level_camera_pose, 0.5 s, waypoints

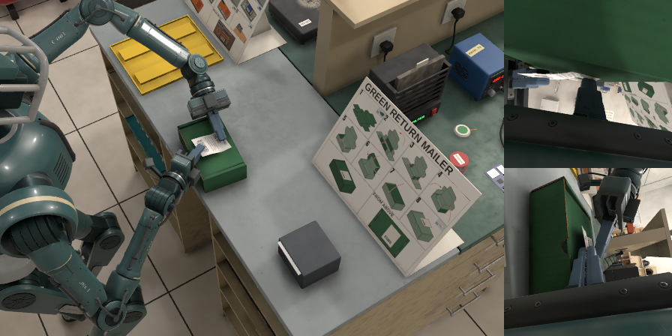R -161 1339 1012, 42 18 89, 14 -98 13, 0. L -103 1338 1059, 37 48 -80, 91 -1 41, 0. Base. Camera 2278, -1 82 58, 100 1 0
R460835503542518589514402513000 L474835515537548420591499541000 B500500500

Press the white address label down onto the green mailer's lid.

R460835503542518589514402513015 L474835515536549420591500541000
